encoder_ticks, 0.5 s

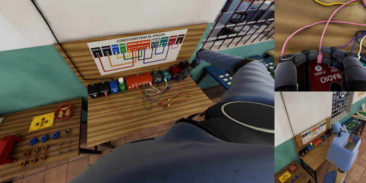R joints 55 67 -74 55 -69 16 -11, 680 -794 34, 7 30 -95, 4 95 30, 5, tips 0 -16 159, 15 9 161, -15 13 161. Torso joints 872. Base. Head -20 54. Camera 124 -36 878, 55 -20 -81, -34 -94 -1
2674,2812,1204,2675,1265,2234,1919,5,0,-16,159,15,9,161,-15,13,161,872,0,0,2048,1820,2663

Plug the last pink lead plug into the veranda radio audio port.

2686,2794,1202,2645,1260,2237,1911,0,0,-8,155,15,3,157,-15,6,157,872,0,0,2048,1821,2663
